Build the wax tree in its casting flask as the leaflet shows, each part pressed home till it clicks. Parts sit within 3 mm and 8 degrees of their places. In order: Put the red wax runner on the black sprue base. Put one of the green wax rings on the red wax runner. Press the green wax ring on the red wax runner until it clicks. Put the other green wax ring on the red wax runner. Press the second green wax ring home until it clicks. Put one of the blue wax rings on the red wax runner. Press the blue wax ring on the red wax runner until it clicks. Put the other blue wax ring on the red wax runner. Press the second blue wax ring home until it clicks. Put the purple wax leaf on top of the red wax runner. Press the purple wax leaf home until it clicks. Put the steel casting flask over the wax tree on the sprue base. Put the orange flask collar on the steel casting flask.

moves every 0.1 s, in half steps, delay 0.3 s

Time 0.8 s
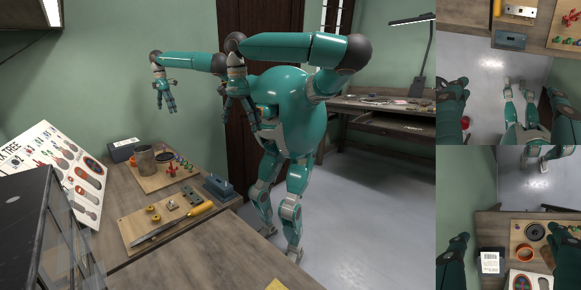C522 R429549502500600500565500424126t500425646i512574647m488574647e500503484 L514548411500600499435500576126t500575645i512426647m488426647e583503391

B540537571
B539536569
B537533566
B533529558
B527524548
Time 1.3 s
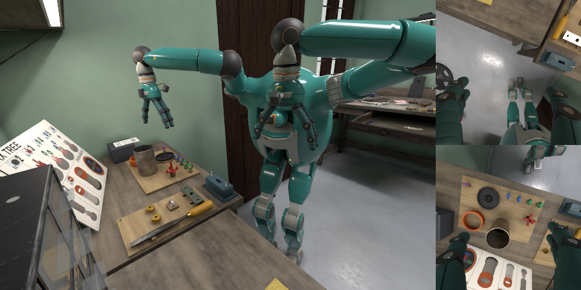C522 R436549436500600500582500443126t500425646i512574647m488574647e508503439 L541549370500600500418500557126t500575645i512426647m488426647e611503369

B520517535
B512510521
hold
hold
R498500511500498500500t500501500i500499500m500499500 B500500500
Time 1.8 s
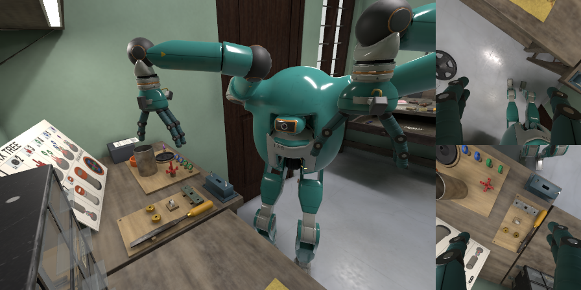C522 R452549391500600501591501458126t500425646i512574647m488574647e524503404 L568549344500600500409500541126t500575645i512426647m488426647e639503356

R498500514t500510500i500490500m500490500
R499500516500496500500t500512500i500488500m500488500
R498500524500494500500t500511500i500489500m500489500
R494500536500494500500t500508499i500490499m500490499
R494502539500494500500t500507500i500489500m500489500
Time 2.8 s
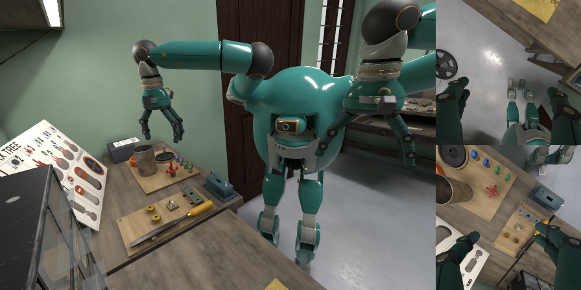C522 R451550402500600500594500466091t500443646i512551647m488551647e525501403 L568549344500600500409500540126t500575645i512426647m488426647e641503355

R493524552500490500500t500508500i500488500m500488500e488490504
R493532548500490500500t500509500i500494500m500494500
R493536542502490499500t500509500i500495500m500495500
R495540534502492499500t500510500i500496500m500496500
R496542525500494500500t500503500i500499500m500499500
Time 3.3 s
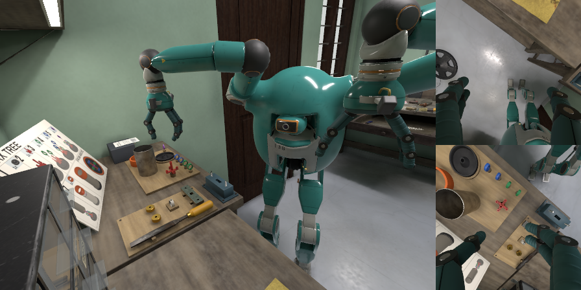C522 R449555417500600499597500476063t500454646i512535647m488535647e523499403 L568549344500600500409500540126t500575645i512426647m488426647e641503355

R499542518500496500500t500505499i500494499m500494499
R498540511500496500500t500504500i500499500m500499500
R499538508t500505500
R501534504500498500500t500504500i500498500m500498500
R500530503i500501500m500501500
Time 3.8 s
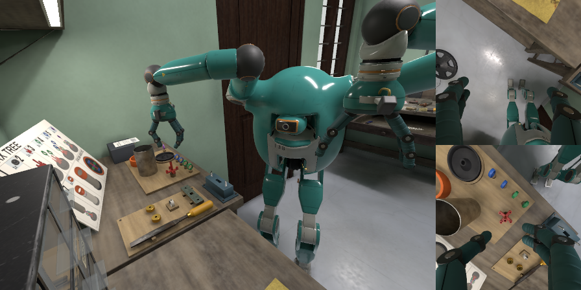C522 R448566424501600500598499482049t500464645i512530647m488530647e519502402 L568549344500600500409500540126t500575645i512426647m488426647e641503355

R498526501
R500522500
R500520500
R500516500e502500499
R500510500
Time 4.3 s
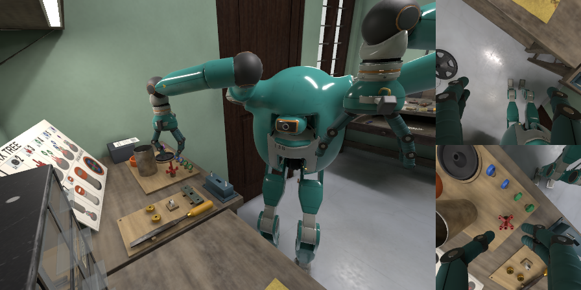C522 R448574425501600500599499483044t500468645i512530647m488530647e518507401 L568549344500600500409500540126t500575645i512426647m488426647e641503355

R500504500
hold
hold
hold
hold
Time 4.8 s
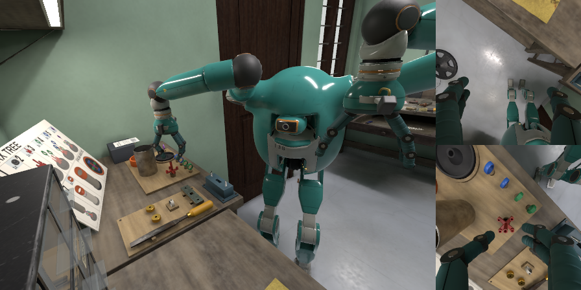C522 R448577425501600500599499483045t500468645i512530647m488530647e517507400 L568549344500600500409500540126t500575645i512426647m488426647e641503355

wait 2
R500518497501498502500t500508500i500491500m500491500
R501538494t500512500i500488500m500488500
R499550496t500512500i500488500m500488500
R499550498t500505499i500496499m500496499
R500542500t500502500i500497500m500497500
R501530502t500505499i500496499m500496499
R501516502t500509497i500492498m500492498
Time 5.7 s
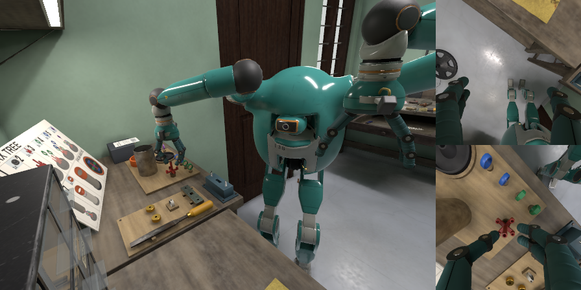C522 R448584424500600500599500484025t500478646i512521647m488521647e517512399 L568549344500600500409500540126t500575645i512426647m488426647e641503355

Rt500510497
R500506500i500492497m500492497
Rt500510496i500491497m500491497
R500504500t500511496
R500492500t500512496i500490497m500490497
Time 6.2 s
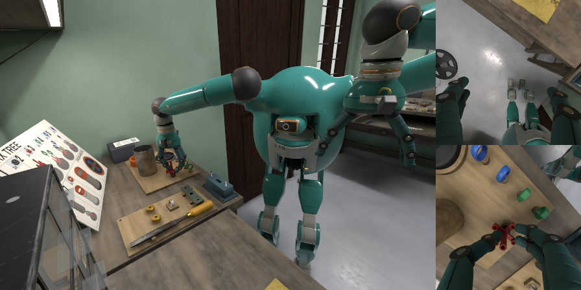C522 R448590424500600500599501484020t500482645i512518646m488518646e516516398 L569549344500600500409500540126t500575645i512426647m488426647e641503355

R500476503
R494460512
R488452528
R475460553t500510496i500492498m500492498e458464513
R466476575i500493498m500493498
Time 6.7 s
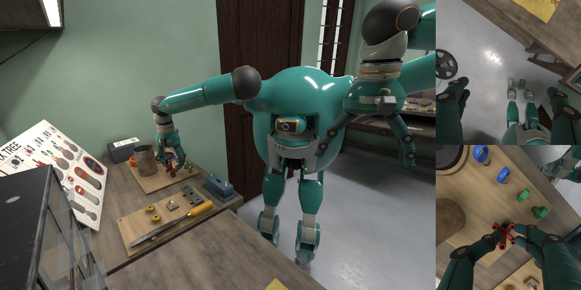C522 R448588424500600500599500484018t500482645i512517646m488517646e517515398 L568549344500600500409500540126t500575645i512426647m488426647e641503355

R462488587t500509497m500494498
R460494591t500508497i500494498
R461496586t500507497m500494498
R463500582i500495498m500495498
R468504571t500507498
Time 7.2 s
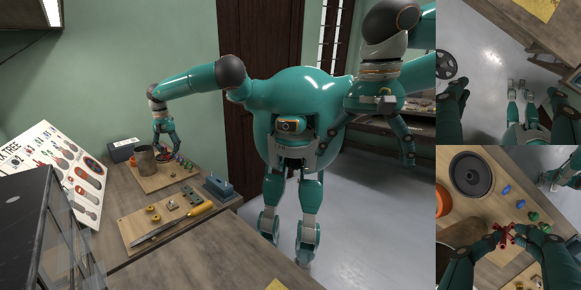C522 R441580440500600500599500484019t500482645i512517646m488517646e504507402 L568549344500600500409500540126t500575645i512426647m488426647e641503355

R473506562t500508497
R479508550t500509497i500493498m500494498
R484510539t500510496m500493498
R489514523e476500515
R494518509
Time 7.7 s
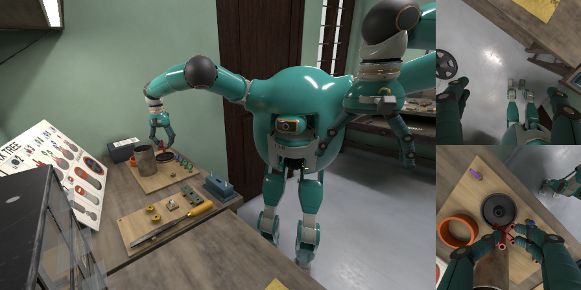C522 R432580461500600500599500484019t500481645i512517646m488517646e484506410 L568549344500600500409500540126t500575645i512426647m488426647e641503355

R498512501
hold
hold
hold
hold
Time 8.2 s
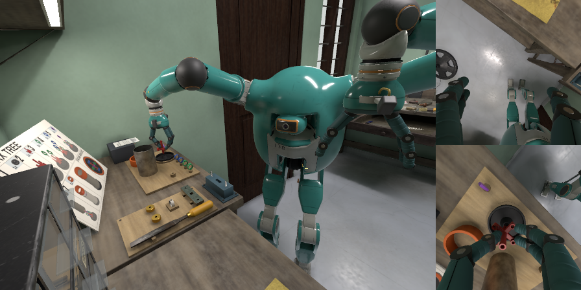C522 R429583466500600500599500484019t500482645i512518646m488518646e478507413 L568549344500600500409500540126t500575645i512426647m488426647e641503355

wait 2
R504504502500502500500
R508508504
R504508502
R499506498
R499506498
R500506497
R502510499
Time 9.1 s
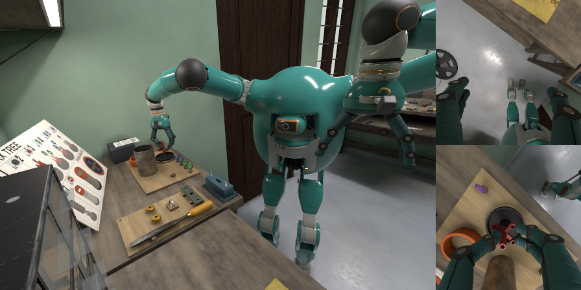C522 R430585467500600500599500483019t500482645i512518646m488518646e478507413 L568549344500600500409500540126t500575645i512426647m488426647e641503355

R500512500
hold
R500504500
hold
hold
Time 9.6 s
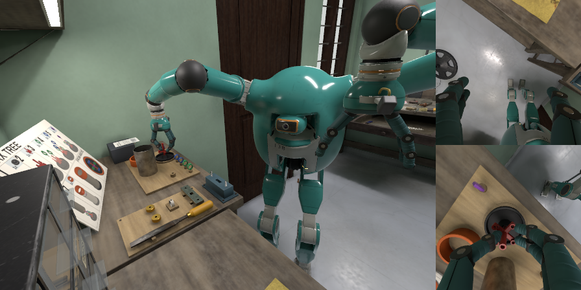C522 R430587467500600500599500483019t500482645i512518646m488518646e478508412 L568549344500600500409500540126t500575645i512426647m488426647e641503355

hold
R500504500
R500506500501500502500
R500510500
R500512500
R500516500502500499500t500510497i500492498m500492498
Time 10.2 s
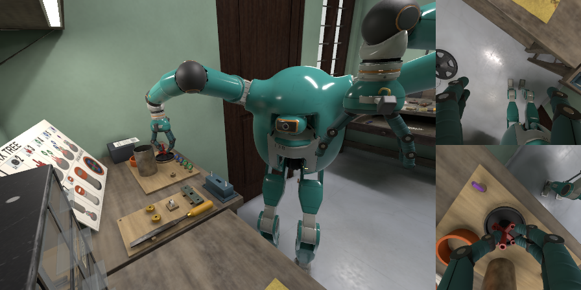C522 R430588467500600500599500483019t500482645i512518646m488518646e478509412 L568549344500600500409500540126t500575645i512426647m488426647e641503355

R500520500t500511496i500491497m500491497
R500520500t500512496i500490497m500490497
hold
Rt500513496i500489497m500489497
Rt500514495i500488496m500488496
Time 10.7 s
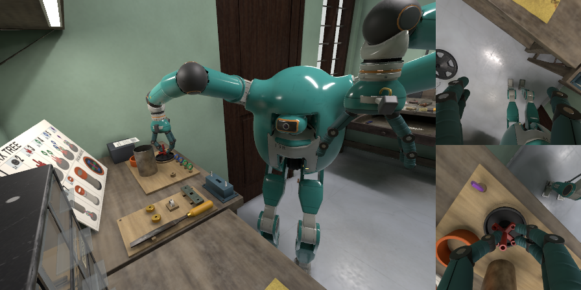C522 R430589467499600501599501483018t500483644i512518646m488518646e478510412 L569549344500600500409500540126t500575645i512426647m488426647e641503355

hold
R500520500
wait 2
R500510500t500507498i500494499m500494499
R500502500500500500500t500499500i500499500m500499500
R500502500t500499500i500501500m500501500
Rt500498500i500503500m500503500
R500502500t500497500i500504500m500504500
R498498501t500493500i500507500m500507500
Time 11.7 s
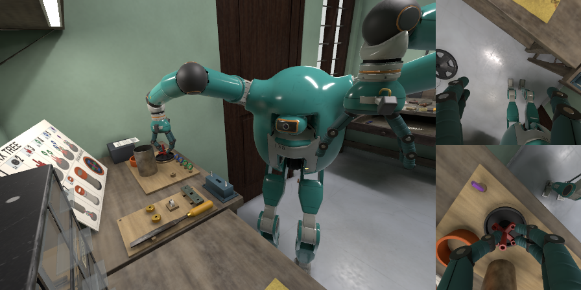C522 R430588467499600501599501483019t500482644i512518646m488518646e479510412 L568549344500600500409500540126t500575645i512426647m488426647e641503355

R500486500t500491501m500507500
R500470500499498498500m500505500
R505452496499490498500t500497501
R509440491499478496500
R519446481499456491500
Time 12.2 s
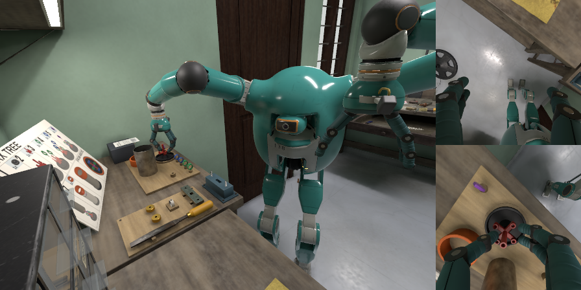C522 R430586467499600501599501483034t500474645i512525646m488525646e479509412 L568549344500600500409500540126t500575645i512426647m488426647e641503355

R527460473499438488500
R534474465499430486500e539464496
R538484460499430486500
R541492458499430486500
R543496457498430484500
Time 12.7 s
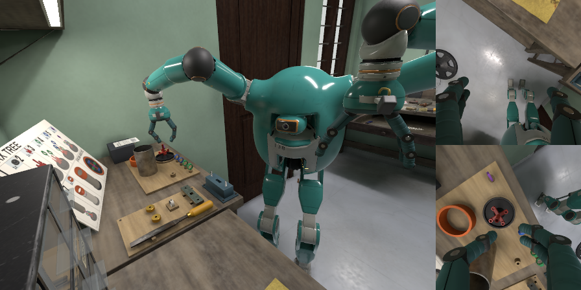C522 R435573462506600501598494521037t500472645i512526646m488527646e485500412 L568549344500600500409500540126t500575645i512426647m488426647e641503355

R544500458498430484500
R544504458498430487500
R543508457498430487500
R541512458498430484500
R538520460498430484500e541492495
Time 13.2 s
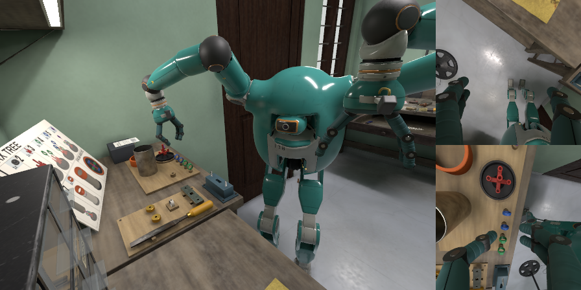C522 R447572451517598508562483577037t500472645i512526646m488527646e497494410 L568549344500600500409500540126t500575645i512426647m488426647e641503355

R534526465498432487500e536496496
R526532474497446490500e524502495
R518538484499460491500e511506495
R510534493499478496500
R503524498499492498500
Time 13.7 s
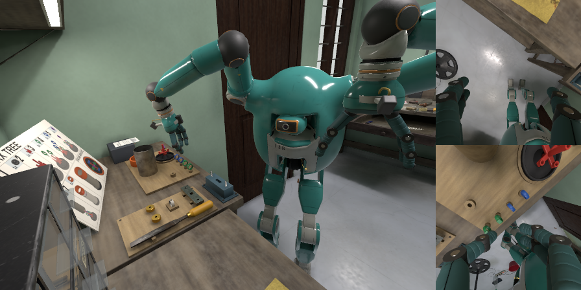C522 R457577440521596519501481598037t500472645i512526646m488527646e510492407 L568549344500600500409500540126t500575645i512426647m488426647e641503355

R500514500
hold
hold
hold
hold
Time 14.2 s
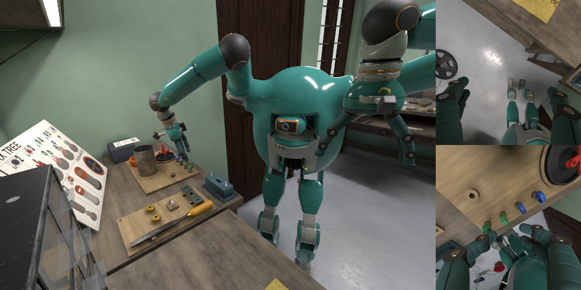C522 R459583439521595521486481597037t500472645i512526646m488527646e510494406 L568549344500600500409500540126t500575645i512426647m488426647e641503355

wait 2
R496512498
R495524496501498502500
R496526498
R499522498
R500512500
R500504500
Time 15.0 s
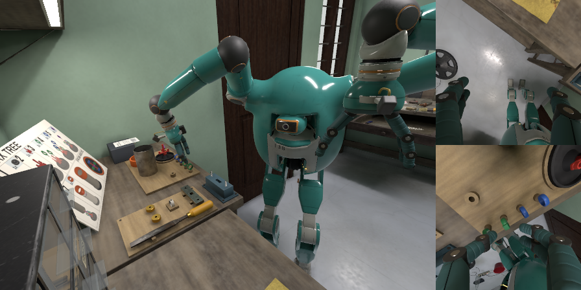C522 R458586439520595522485481597037t500472645i512526646m488527646e509496406 L568549344500600500409500540126t500575645i512426647m488426647e641503355

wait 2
Rt500510502i500493502
hold
Rt500511501i500493502
Rt500512499i500490500
Ri500489499
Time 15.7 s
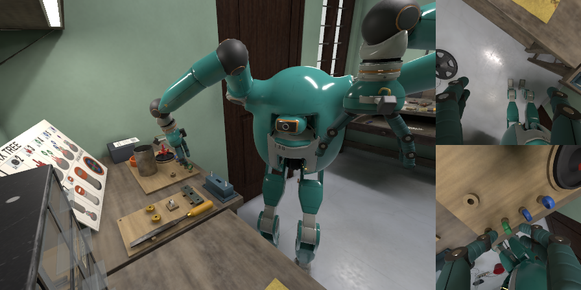C522 R458589438520595522485481597032t500476646i512524647m488527646e509497405 L568549344500600500409500540126t500575645i512426647m488426647e641503355

Ri500490498
Rt500503499
Rt500502499i500494498
Rt500504498i500492498
Rt500505498i500489497
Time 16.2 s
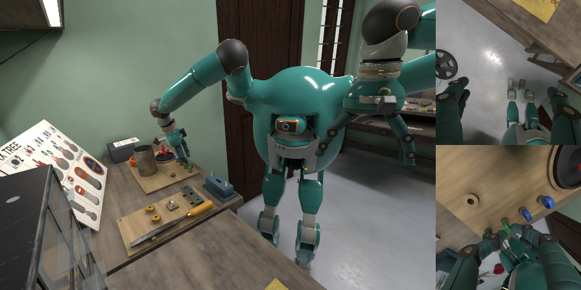C522 R458589438520595522485481597013t500489646i512511647m488527646e509497405 L568549344500600500409500540126t500575645i512426647m488426647e641503355

Rt500506497i500488496
Rt500507497i500487495
R500498500t500508497i500487494
R500484500
R500466500
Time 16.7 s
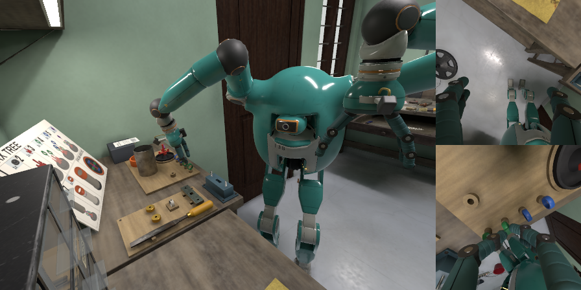C522 R458589438520595522485481597011t500490646i512509647m488527646e509497405 L568549344500600500409500540126t500575645i512426647m488426647e641503355

R498448501500506500500
R493436508500514500500
R478428521499534498500
R463430534499552498500
R448444548500566500500
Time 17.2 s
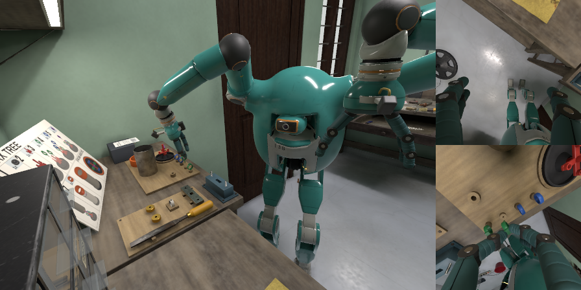C522 R458580439521596521489481597011t500490646i512509647m488527646e510494406 L568549344500600500409500540126t500575645i512426647m488426647e641503355

R440466556500572500500
R436482562500574500500
R433492564500574500500
R434500563500572500500
R439508562500572500500
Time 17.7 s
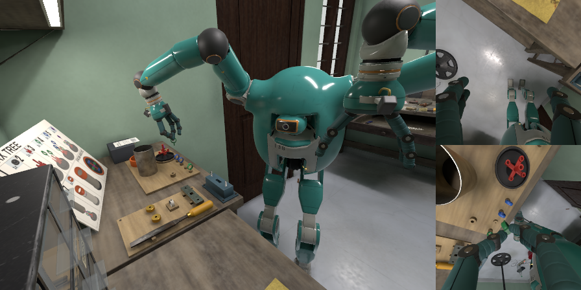C522 R446565450529596506542482589011t500490646i512509647m488527646e496489413 L568549344500600500409500540126t500575645i512426647m488426647e641503355

R444518556500570500500
R451526548500564500500
R464534536500552500500
R480536520498536501500
R491534509500520503500
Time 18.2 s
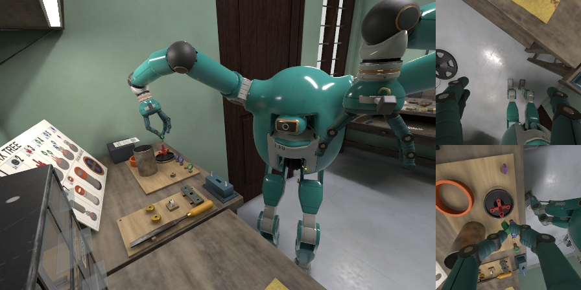C522 R429568466527595487588481543011t500490646i512509647m488527646e471494426 L568549344500600500409500540126t500575645i512426647m488426647e641503355

R498526504501508502500
R500514500
hold
hold
hold
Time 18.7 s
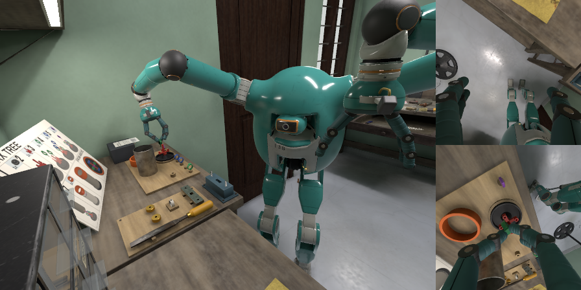C522 R425576470522595480596482521011t500490646i512509647m488527646e463499431 L568549344500600500409500540126t500575645i512426647m488426647e641503355

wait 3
R501506502506502498500
R501512504509504496500
R501510502508502497500
R502506499
R502506499
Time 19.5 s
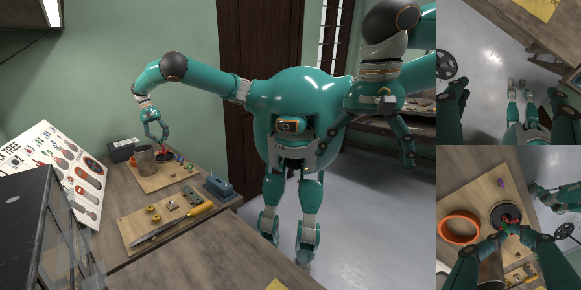C522 R425577470523596483596480519011t500490646i512509647m488527646e463500430 L568549344500600500409500540126t500575645i512426647m488426647e641503355

R502506499
R500506500
hold
R500504500
R500506500
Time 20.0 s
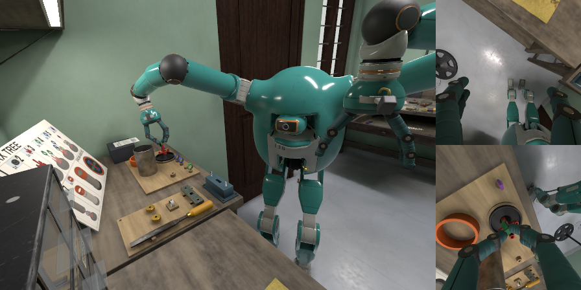C522 R425579470524596485596479518011t500490646i512508647m488527646e463502429 L568549344500600500409500540126t500575645i512426647m488426647e641503355

hold
Rt500501500i500499500
Rt500502500i500499499
Rt500502499i500498498
R500502500t500503499i500495497
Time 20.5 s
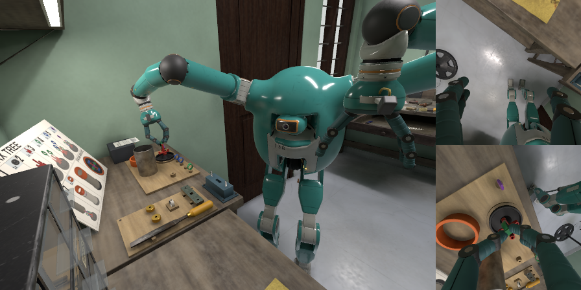C522 R425579470524596485596479518011t500490646i512509647m488527646e463503429 L568549344500600500409500540126t500575645i512426647m488426647e641503355

R500496500t500503499i500492497
R500488500t500503499i500489497
R500484500
R500486500
hold
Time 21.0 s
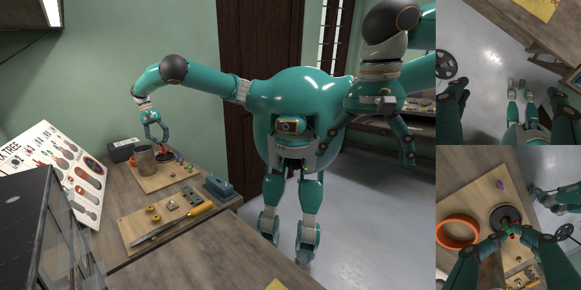C522 R425578470524596485596479518011t500490646i512510647m488527646e463502429 L568549344500600500409500540126t500575645i512426647m488426647e641503355

hold
hold
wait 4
R500504503496498501500
R501508504491496501500
R501510502492496503500
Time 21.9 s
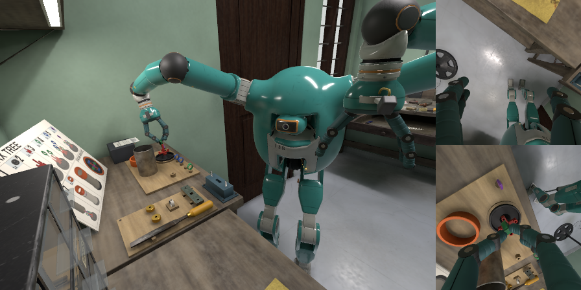C522 R425576470524596485596479519011t500489646i512509647m488527646e463501429 L568549344500600500409500540126t500575645i512426647m488426647e641503355

R500508497
hold
R500504497
R502506499
R500506500
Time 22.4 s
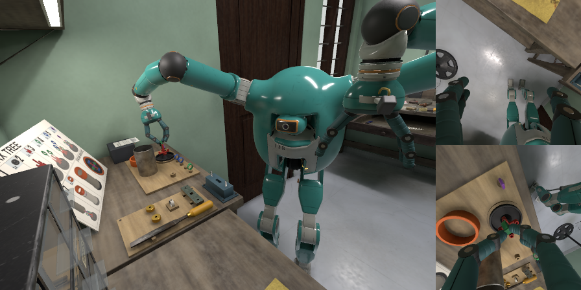C522 R425578470523596481596481522011t500489646i512509647m488527646e462501430 L568549344500600500409500540126t500575645i512426647m488426647e641503355

hold
R500502500
hold
hold
hold
R500502500
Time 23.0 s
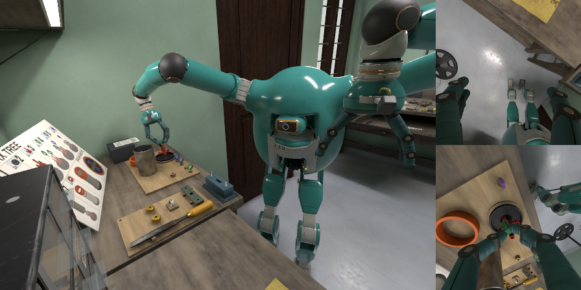C522 R425579470523596481596481522011t500489646i512509647m488527646e462501430 L568549344500600500409500540126t500575645i512426647m488426647e641503355

hold
R500502500
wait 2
Rt500501500i500499500
hold
Rt500499500i500501500m500501500
Rt500498499i500502499m500503500
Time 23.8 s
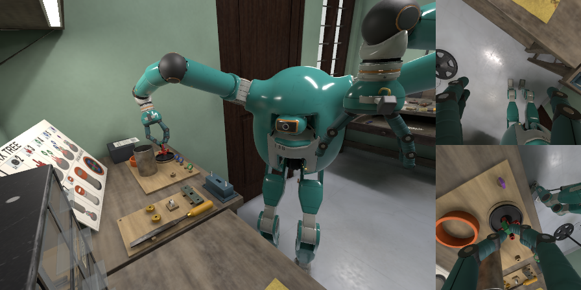C522 R425580470523596481596481522012t500489646i512509647m488527646e462501430 L568549344500600500409500540126t500575645i512426647m488426647e641503355

Rt500497499i500503499m500504500
R500498500t500496500i500504500m500505500
R500492500t500484500i500516500m500512500
R501486502t500486500m500509500
R508484501506502505500i500511499m500504500
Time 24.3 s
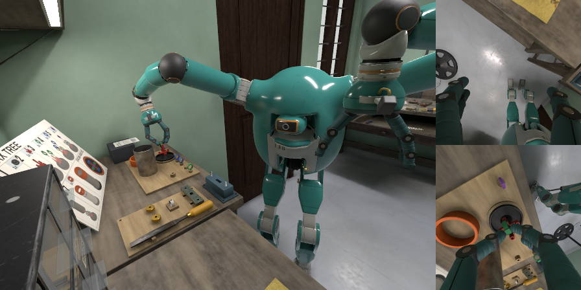C522 R425580470523596481596481522017t500487646i512512647m488529646e462501430 L568549344500600500409500540126t500575645i512426647m488426647e641503355

R517484503512504513500m500498500
R530490503519508523500m500495500
R538496504526512528500m500493500
R531500505522508523500m500493500e559506449
R515500504512504513500m500493500
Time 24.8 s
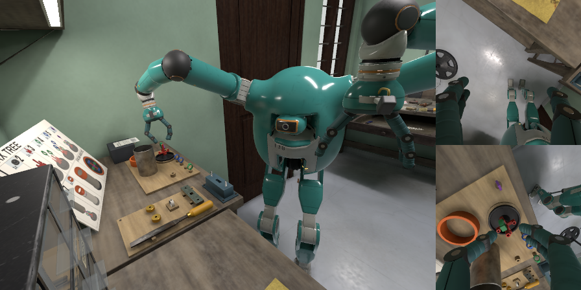C522 R428576471516598487597487518042t500472646i512526646m488537646e466500427 L568549344500600500409500540126t500575645i512426647m488426647e641503355

R505500504
R501500502
R500500500500500500500
Rm500499500
hold
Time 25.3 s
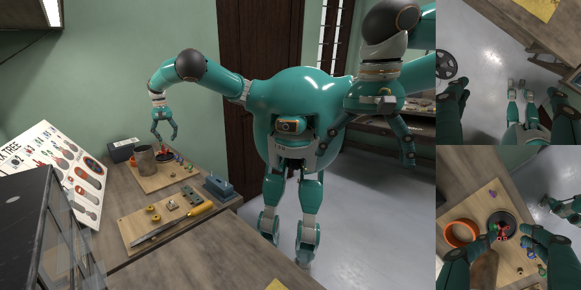C522 R433576472500600499599500512038t500472646i512526646m488528646e478500416 L568549344500600500409500540126t500575645i512426647m488426647e641503355

hold
R500504500
R502508499503502500500
R502510499
R500510500
R500508500
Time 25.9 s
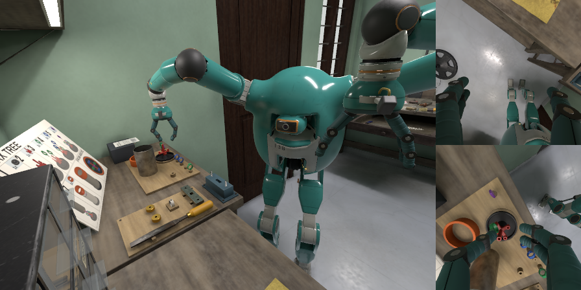C522 R433576472500600499599500512037t500472646i512526646m488527646e478500416 L568549344500600500409500540126t500575645i512426647m488426647e641503355

R500512500
R500514500
R503518500
R503518500
R503518500
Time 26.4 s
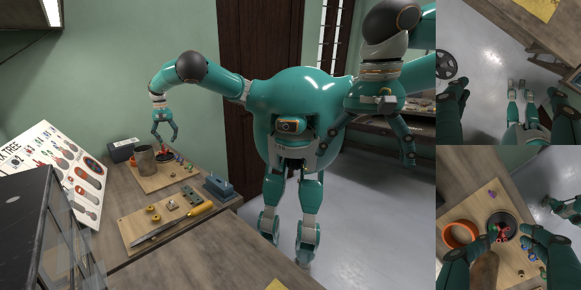C522 R433578472499600501599501511037t500473645i512526646m488527646e479502415 L569549344500600500409500540126t500575645i512426647m488426647e641503355

hold
R503518500
Rt500498502
hold
hold
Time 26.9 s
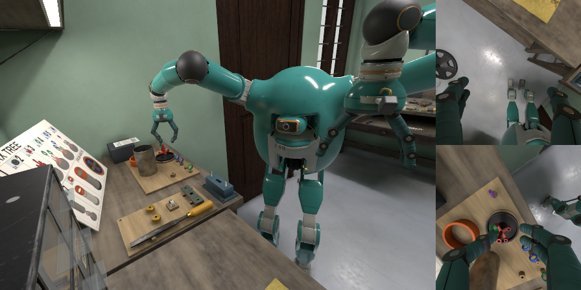C522 R433578472497600501599503511036t500473644i512526646m488527646e479502415 L569549344500600500409500540126t500575645i512426647m488426647e641503355

R501504502499500496500
R500490500502500499500t500497502
R498476501t500498502
R502464496500496497500t500500501
R518474477500470493500t500501499
R534490455501442487500
R546500437501428482500
